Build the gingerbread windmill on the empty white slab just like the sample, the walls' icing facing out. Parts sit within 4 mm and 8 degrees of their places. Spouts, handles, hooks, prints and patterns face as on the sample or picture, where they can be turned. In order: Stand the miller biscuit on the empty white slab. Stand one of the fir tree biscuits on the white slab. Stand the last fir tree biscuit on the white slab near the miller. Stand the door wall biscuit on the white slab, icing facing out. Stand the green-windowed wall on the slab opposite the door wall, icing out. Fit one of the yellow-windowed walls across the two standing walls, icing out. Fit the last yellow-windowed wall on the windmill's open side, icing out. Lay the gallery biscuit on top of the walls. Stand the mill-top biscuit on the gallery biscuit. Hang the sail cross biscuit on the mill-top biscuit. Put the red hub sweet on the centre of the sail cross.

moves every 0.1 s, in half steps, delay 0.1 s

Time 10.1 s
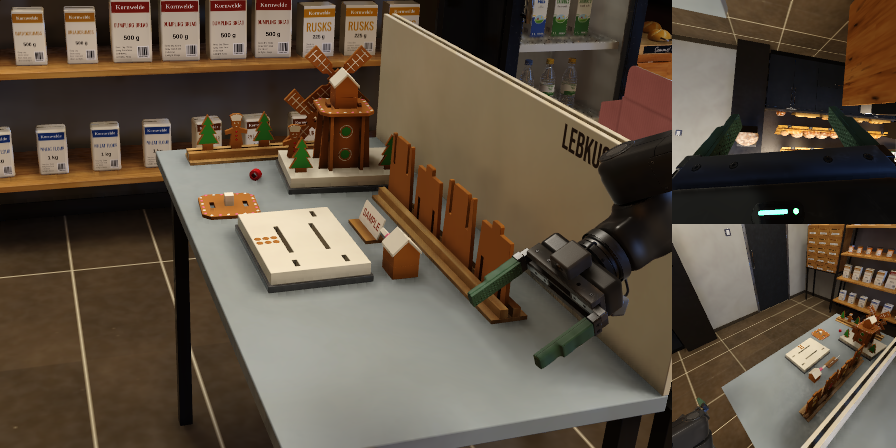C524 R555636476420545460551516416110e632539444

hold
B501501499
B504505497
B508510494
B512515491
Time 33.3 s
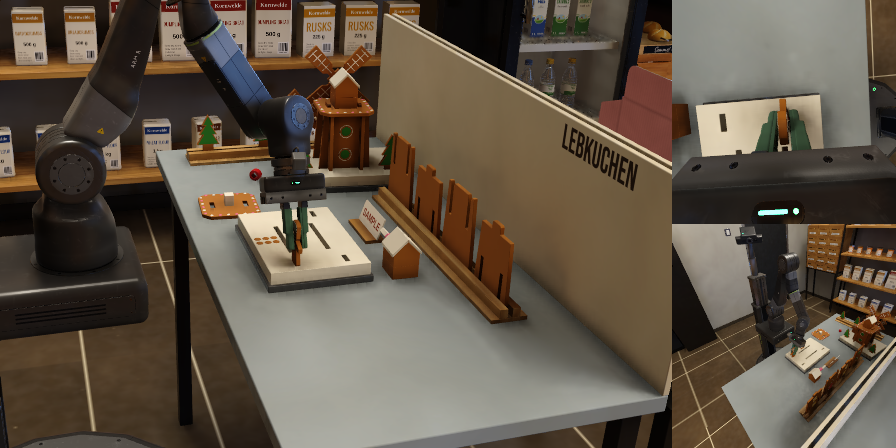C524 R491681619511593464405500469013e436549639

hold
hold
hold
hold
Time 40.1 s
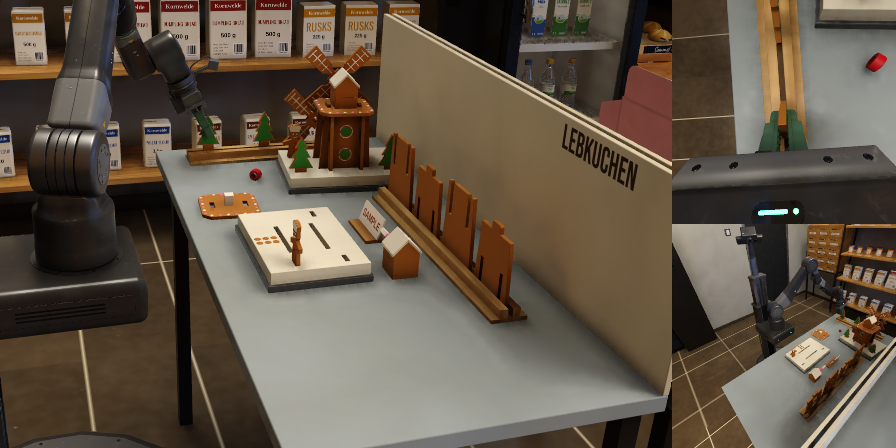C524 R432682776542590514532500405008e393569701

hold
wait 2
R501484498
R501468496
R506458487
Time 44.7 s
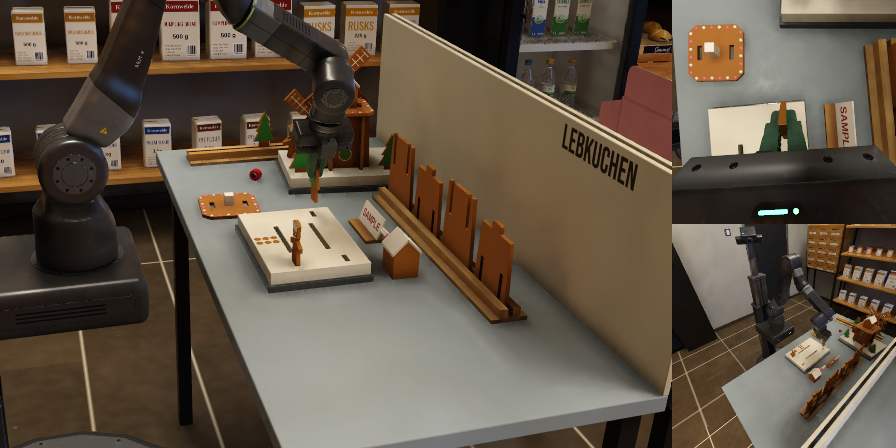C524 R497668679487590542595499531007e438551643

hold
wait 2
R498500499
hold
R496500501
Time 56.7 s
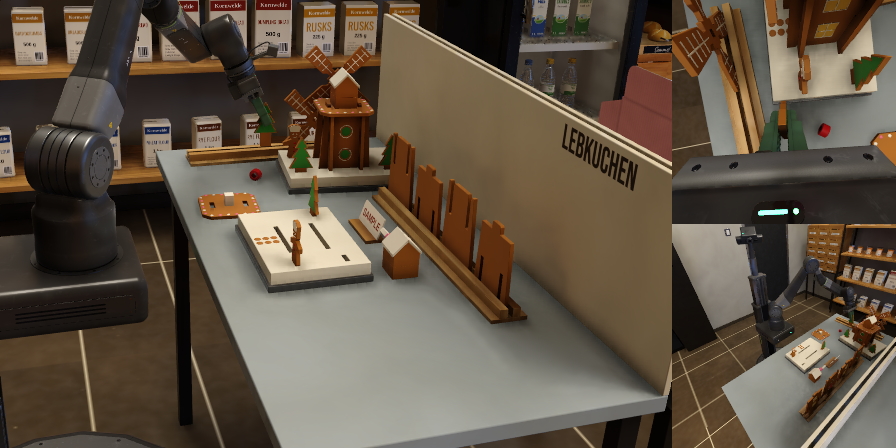C524 R468669763543590508516500401008e410563691

R511492389498532499500
R511490389500532500500
R513490390500534500500
R518492389500534500500
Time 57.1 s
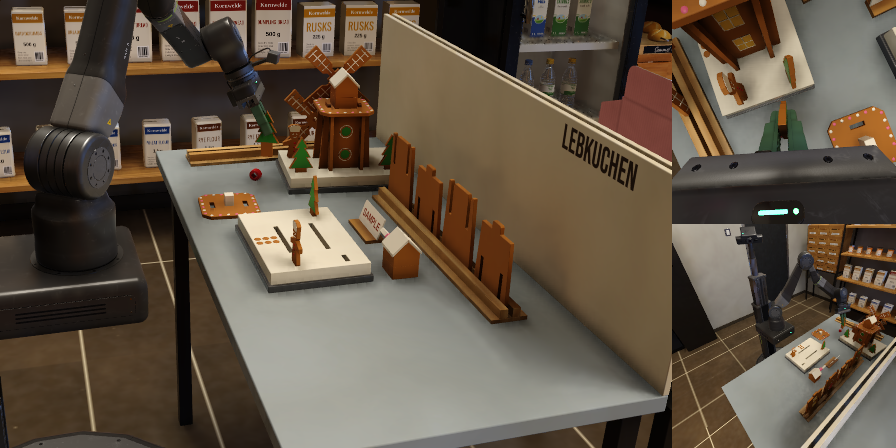C524 R471668739544590497492500400008e410556680

R521492390500532500500
R521492392498532499500
R525492393498532499500
R529492394500532500500
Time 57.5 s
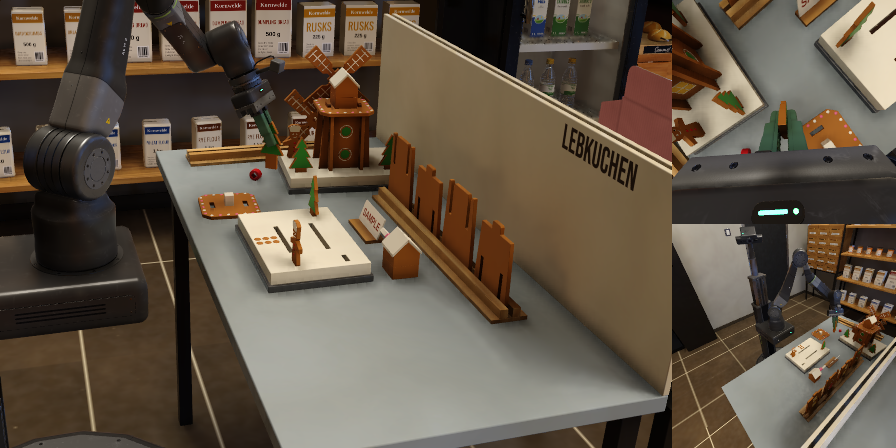C524 R475666714542590486467500406008e411550670

R531492392500534500500
R532490395498534499500
R538490398498532499500
R540492399500532500500
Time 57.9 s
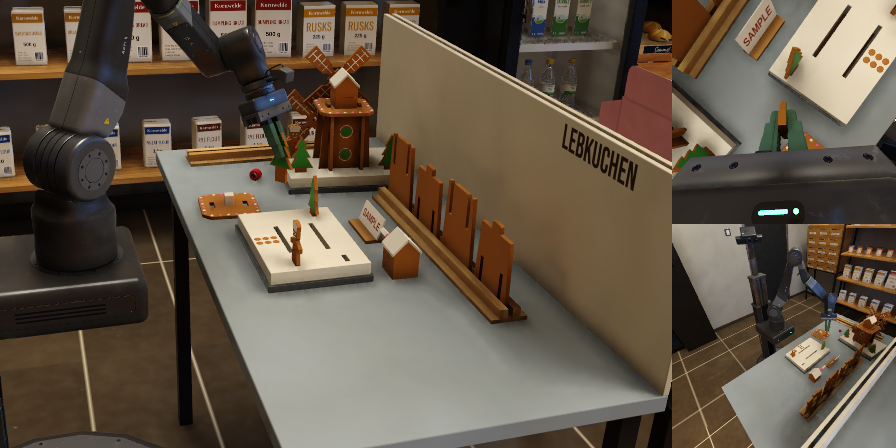C524 R482664691537590476445500417008e414547660

R542492399500532500500
R545492400500532500500
R547492403498532499500
R548492405498532499500
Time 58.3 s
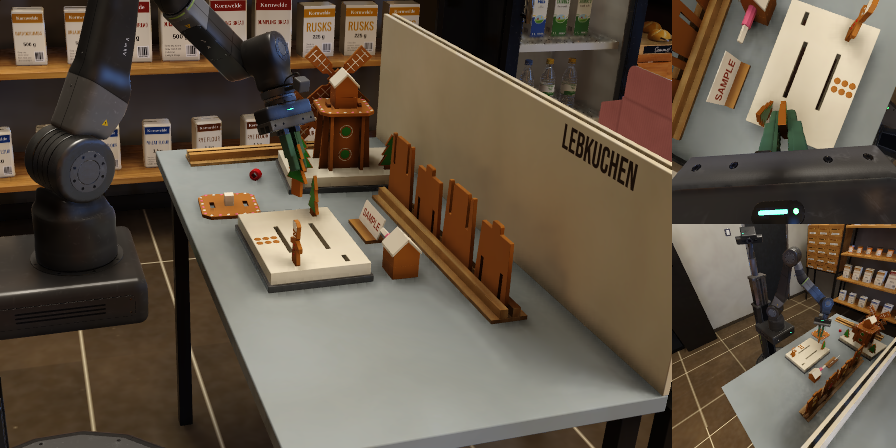C524 R492663666528590467424500435008e421546651

R550494406500532500500
R552494406500532500500
R550496406498530499500
R550502408498528499500
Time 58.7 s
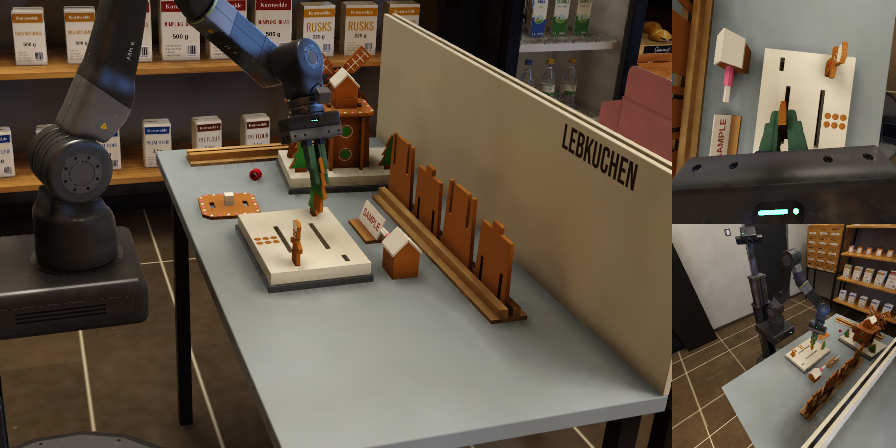C524 R502662648520590462412500453008e427547647

R548508415499520498500
R540512428499512498500
R528520452
R515528475500502500500
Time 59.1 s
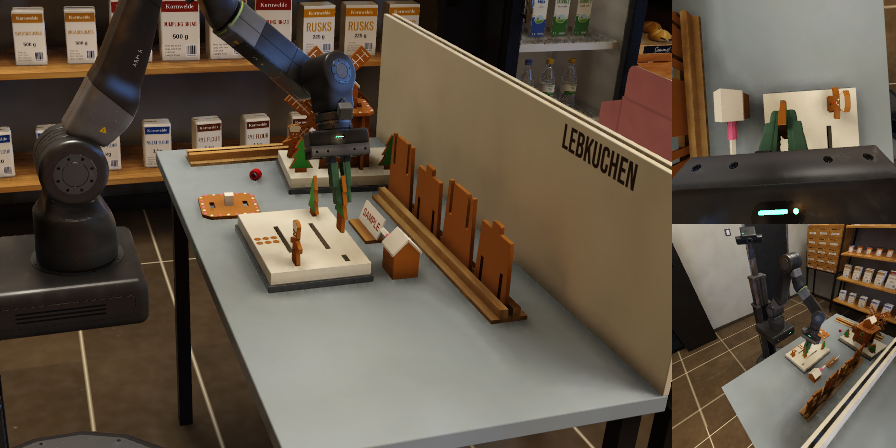C524 R512663629514590459405500468008e436550642

R505524491
R499516498
hold
R498500501
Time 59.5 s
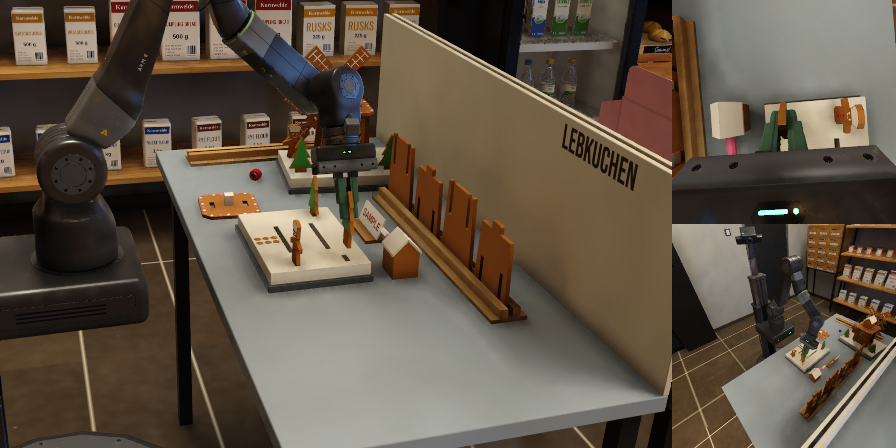C524 R514669626513590458405500469008e441552642

hold
hold
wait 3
R498498501
hold
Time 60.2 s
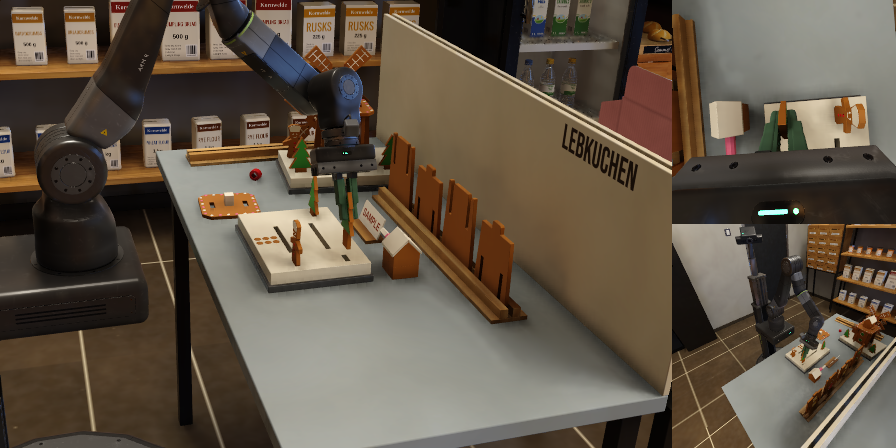C524 R514669626513590458405500469008e441552642

hold
hold
R499504498504500501500
R499510498508500502500
R499514496512500503500
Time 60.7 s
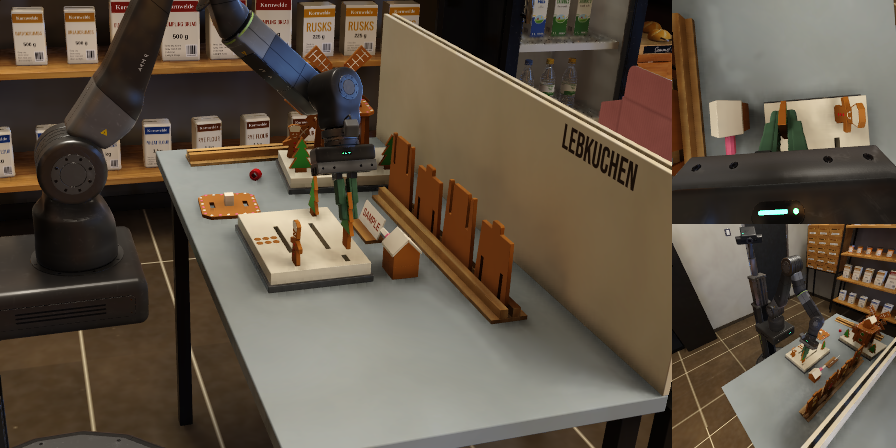C524 R514669626513590459405500469008e441552642

R499516496512500503500
R499514496510500503500
R499512498508500502500
R497508497506500502500
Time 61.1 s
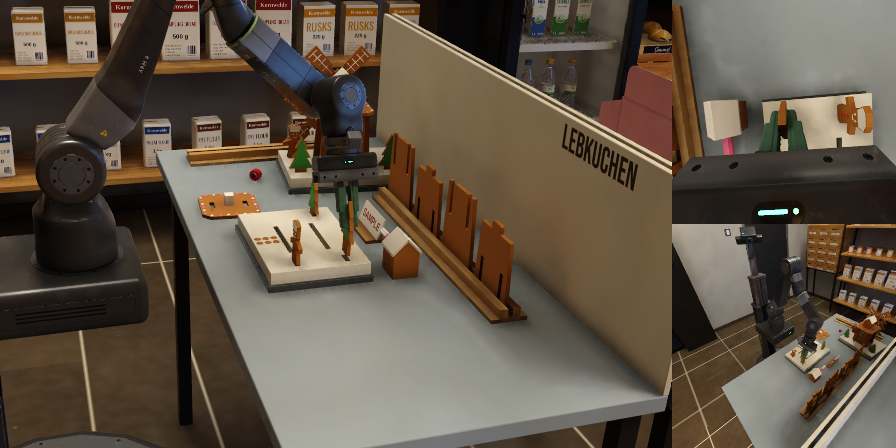C524 R514673625511594467405500469008e443553640

R499506498
R499504498
R499504496498500499500
R498502499492500498500
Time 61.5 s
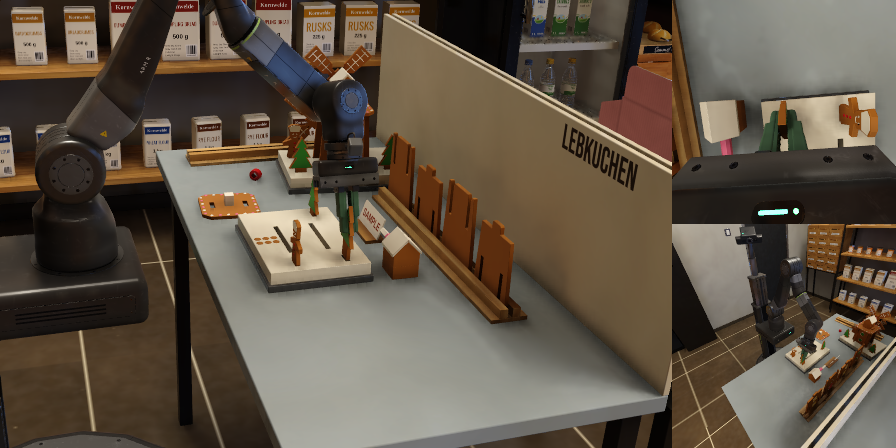C524 R514675625510595469405500469008e444554640

R497502505486500496500
R495502509485500494500
R495502509487500494500
R497500505
